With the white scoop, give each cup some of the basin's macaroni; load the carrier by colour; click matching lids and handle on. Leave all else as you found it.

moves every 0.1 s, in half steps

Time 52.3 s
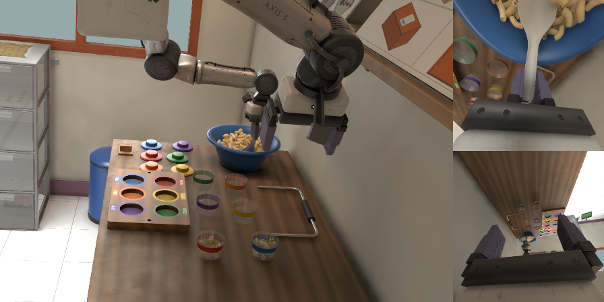C523 R540578449495595530401500484094e473498410 L547657655501600496595501530018e465602658

L495524515523500507500
L491520523521500506500
L493518525521500506500
L493518525521500506500
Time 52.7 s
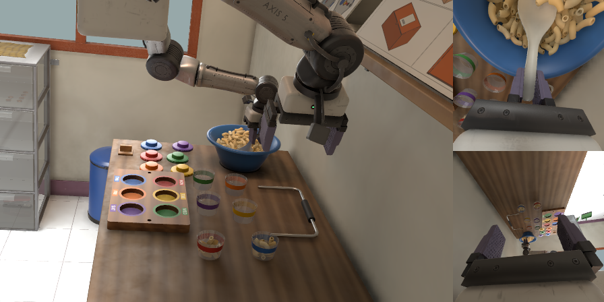C523 R540578449495595531401500484094e473498410 L546661659496599511595501530018e467602657

L495508515523502507500
L499498506525500507500
L503488496527500508500
L504480491525500507500
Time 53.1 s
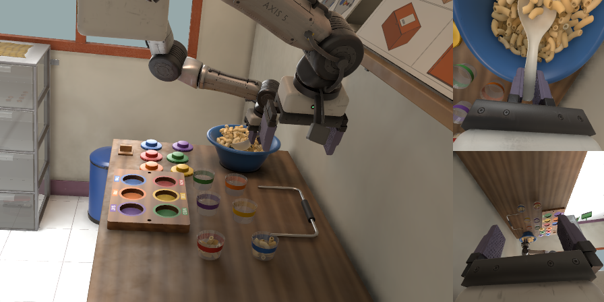C523 R540578449495595531401500484094e473498410 L546660660491595530595500530018e470602656

L504456482506500501500
L505426476483502494500e488494520
L491424476473514482500e456496534
L471442472473526472500e421500537
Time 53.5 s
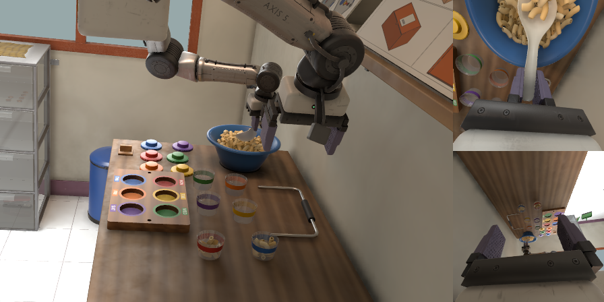C523 R540578449495595531401500484094e473498410 L545646655501598520597495524018e466602659

L451462469476534467500
L448472477479538465500
L448480485481538463500
L449488491481538463500
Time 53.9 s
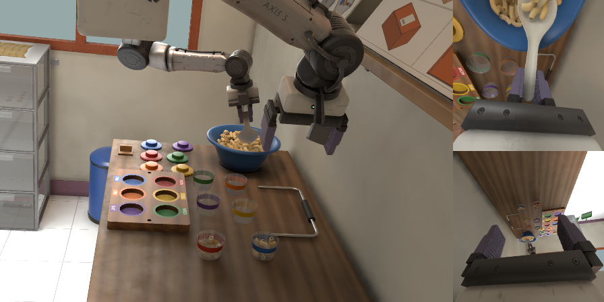C523 R540578449495595531401500484094e473498410 L534641650530596500596470499018e443600667

L456492495486530470500
L471496500490522478500
L486498499495512487500
hold
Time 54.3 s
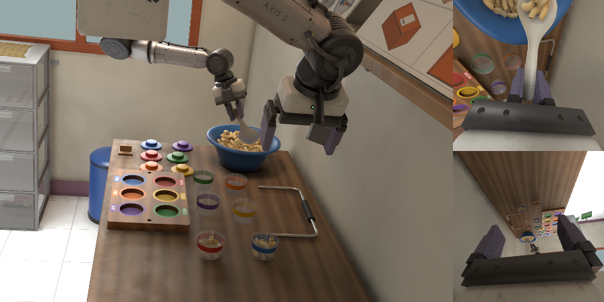C523 R540578449495595531401500484094e473498410 L528640650542590489589457488018e429594672

L497500493506504501500
L495498487516510503500
L488496477528516504500
L481496472538522504500
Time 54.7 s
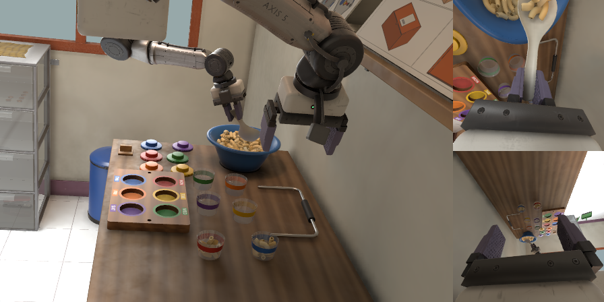C523 R540578449495595531401500484094e473498410 L526639647540592500589462474018e430595672

L477496471544526505500
L477498473546528505500e513504499
L478498479546526505500e513502499
L476498487542524505500
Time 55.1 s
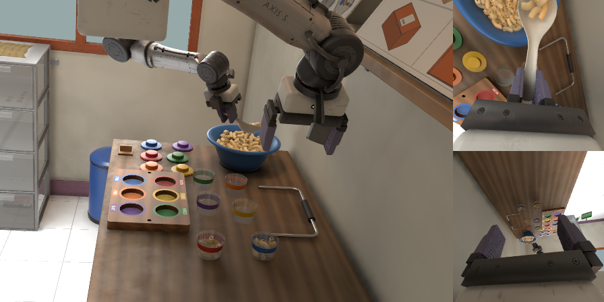C523 R540578449495595531401500484094e473498410 L521639641539589523582479446018e432596671

L481500492532518505500
L486500497522512502500
L494500499512506500500
L496500499504502501500
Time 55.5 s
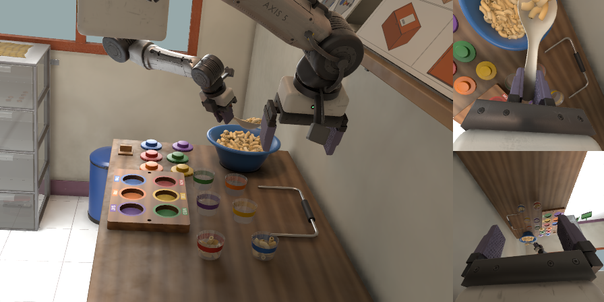C523 R540578449495595531401500484094e473498410 L519639641539586532577488438018e432596671

L500500500
hold
hold
hold
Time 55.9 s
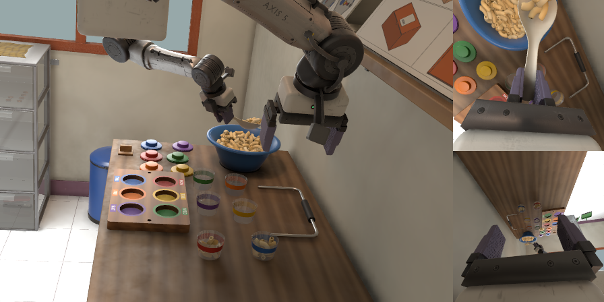C523 R540578449495595531401500484094e473498410 L519639641539586532577488438018e433596671

L495502483498504500500
L492502462496506501500
L486504438493510503500
L483504423491512502500e501518474
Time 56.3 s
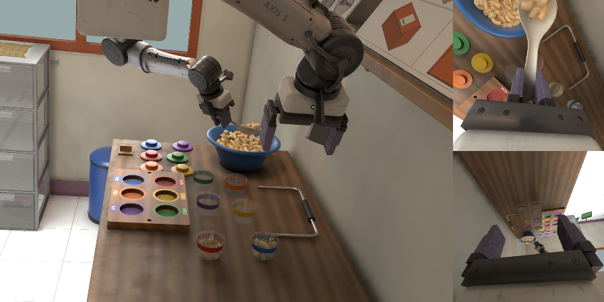C523 R540578449495595531401500484094e473498410 L517639631540588527574487434018e432598668

L481504416489514502500e502520472
L482506417487514501500e501522467
L482506417487514501500e501522465
L483506415487514503500e501520464
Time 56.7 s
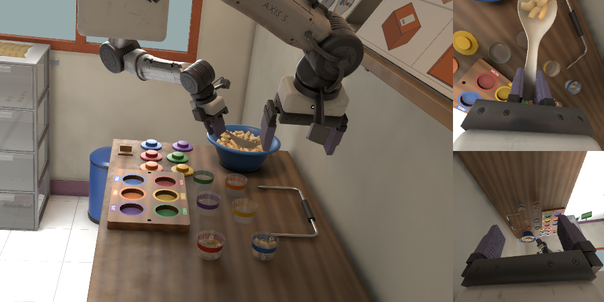C523 R540578449495595531401500484094e473498410 L513640613541590515567482428018e433603661

L482508417487514503500e502520462
L484508419489514504500e504518462
L487510424489514502500
L491512427487512503500
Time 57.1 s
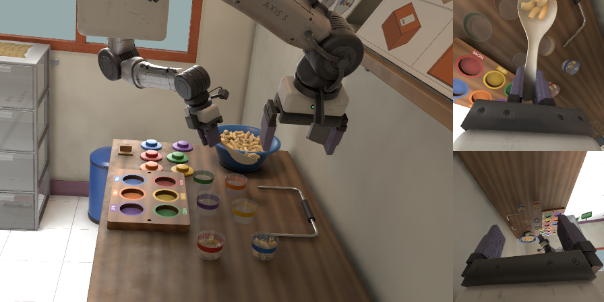C523 R540578449495595531401500484094e473498410 L510643595540592503560477423018e433607652

L489514432487510505500
L493516435487510505500
L494518440489510504500
L496518442489510504500e513510474
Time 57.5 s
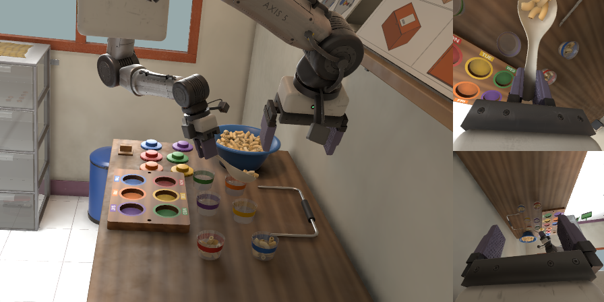C523 R540578449495595531401500484094e473498410 L508646581536593492555472421018e434610644

L495518444487508505500
L498518449489508506500
L499516455491508504500
L499510467493504503500
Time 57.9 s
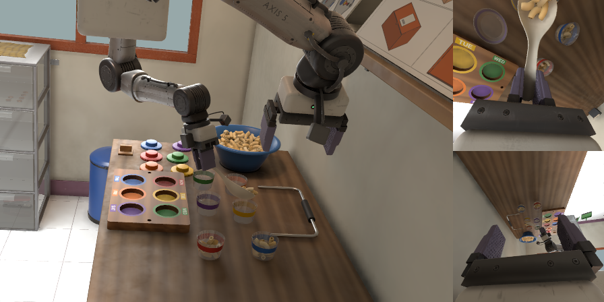C523 R540578449495595531401500484094e473498410 L508650571532593482551468421018e437612639

L499506484496502501500
L499502496
hold
hold
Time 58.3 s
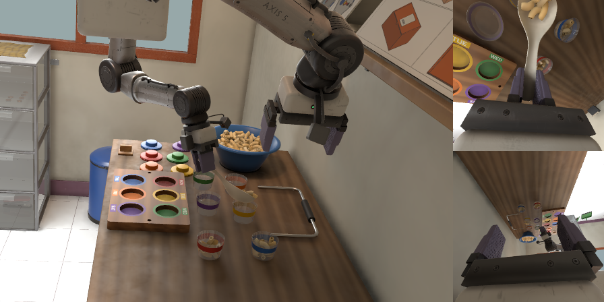C523 R540578449495595531401500484094e473498410 L507650570531593481551467421018e437612638

hold
L500500502498500502500
L504502509491500504500
L509504518482500509500
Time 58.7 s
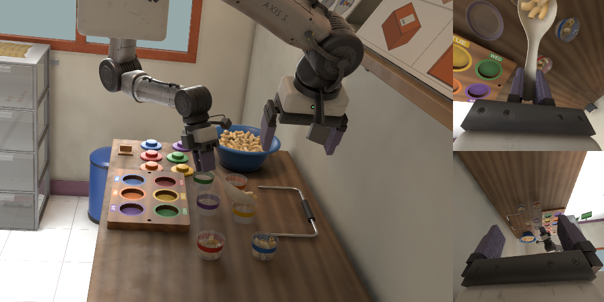C523 R540578449495595531401500484094e473498410 L508651571529593477552464422018e437612639

L513504525475500513500
L516498530470500516500
L519490535466500517500
L521482537463500519500
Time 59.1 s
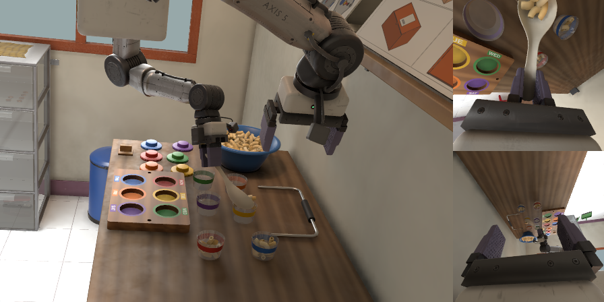C523 R540578449495595531401500484094e473498410 L512650577518588455557454432018e439609648

L520482541463500519500
L522486541463500519500
L522490543463500521500
L524492544461500521500
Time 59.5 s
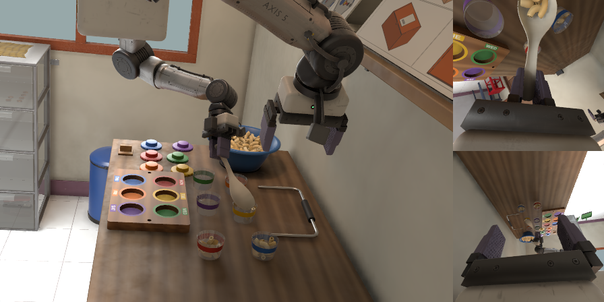C523 R540578449495595531401500484094e473498410 L516647587505574433564446446018e443605658

L525496546461498521500
L525500546461498521500
L525502546461500521500
L525504546459500520500
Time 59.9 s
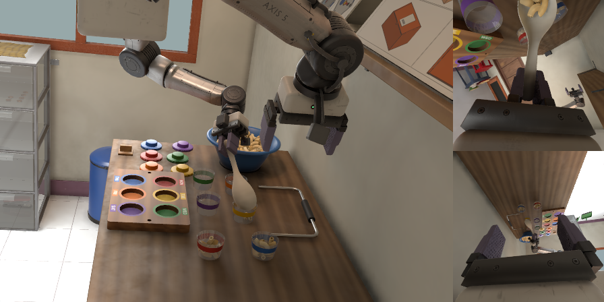C523 R540578449495595531401500484094e473498410 L522647597496551414573443463018e447603661

L525510546459500522500
L523516546461500523500
L524520544461500521500
L522522541461500519500
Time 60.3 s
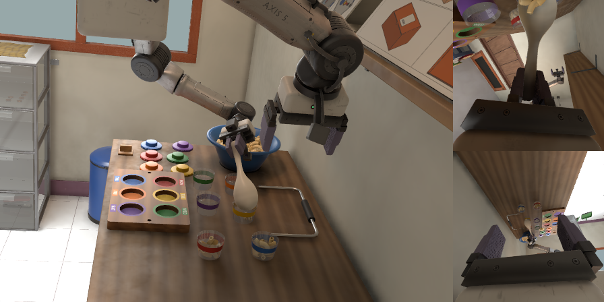C523 R540578449495595531401500484094e473498410 L527651607490522403582447480018e457604657

L516520530468500516500
L510516520479500512500
L504510509491500506500
L501504504
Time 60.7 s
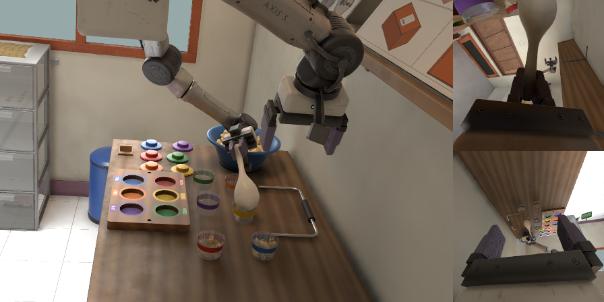C523 R540578449495595531401500484094e473498410 L529653611489507401586450487018e466605652

L500502500
hold
hold
hold
